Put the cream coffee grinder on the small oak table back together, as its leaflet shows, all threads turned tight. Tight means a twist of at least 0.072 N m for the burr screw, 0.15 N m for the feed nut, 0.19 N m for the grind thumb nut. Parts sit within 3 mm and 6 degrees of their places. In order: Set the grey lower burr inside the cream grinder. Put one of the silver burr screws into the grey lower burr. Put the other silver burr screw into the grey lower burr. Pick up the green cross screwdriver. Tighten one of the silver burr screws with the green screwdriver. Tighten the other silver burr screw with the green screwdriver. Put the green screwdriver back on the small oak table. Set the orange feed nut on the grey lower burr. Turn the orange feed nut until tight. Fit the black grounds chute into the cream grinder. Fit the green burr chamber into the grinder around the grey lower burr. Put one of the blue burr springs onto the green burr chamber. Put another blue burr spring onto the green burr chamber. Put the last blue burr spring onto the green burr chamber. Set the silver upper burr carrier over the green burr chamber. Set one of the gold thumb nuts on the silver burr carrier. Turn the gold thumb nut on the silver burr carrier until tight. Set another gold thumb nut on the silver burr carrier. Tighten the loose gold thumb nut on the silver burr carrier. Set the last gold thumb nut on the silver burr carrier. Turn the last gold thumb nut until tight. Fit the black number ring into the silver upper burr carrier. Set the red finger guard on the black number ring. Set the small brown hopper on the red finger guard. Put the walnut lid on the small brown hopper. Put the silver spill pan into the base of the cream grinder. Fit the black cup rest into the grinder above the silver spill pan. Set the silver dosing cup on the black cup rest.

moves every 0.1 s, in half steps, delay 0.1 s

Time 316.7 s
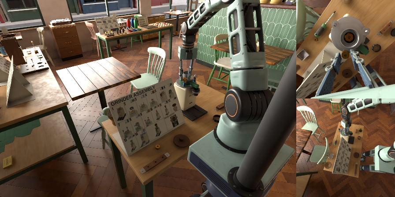C534 R549615480500600500599500514033e568502406

R500500500500558500500
R500500500500598500500
R500500500500612500500
R502500501500616500500
R502500501500616500500
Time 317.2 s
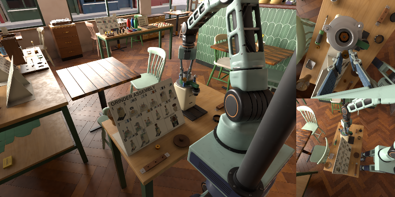C534 R548615480500600500594500466023e566502406

R502500501500606500500
R502500501500584500510
R503500499500514500500
R501500498500440500500
R500500500500402500500e526500507
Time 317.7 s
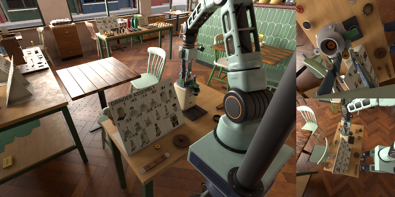C534 R549615480499600500546500411033e561502405

R499500502500388500500
R500500500500384500500
R498500499500386500500
R498500499501394498500
R500500500500414500480
